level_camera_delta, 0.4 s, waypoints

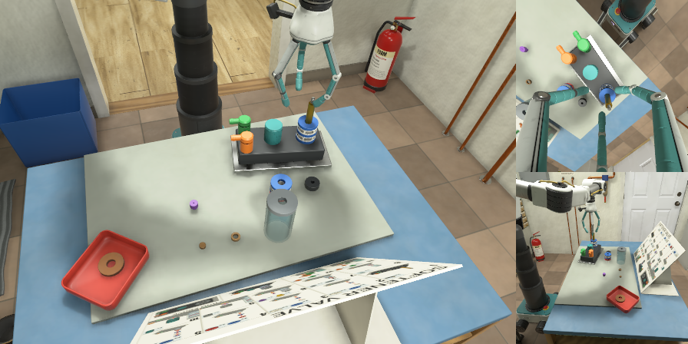R 116 499 648, 1 100 0, 85 0 52, 59, tips 0 -36 200, 31 18 199, -31 18 199. Base. Camera 1484, 3 76 65, 100 -5 0

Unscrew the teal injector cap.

R447555493500505501499t500502500i499500500m501500500 B500500500
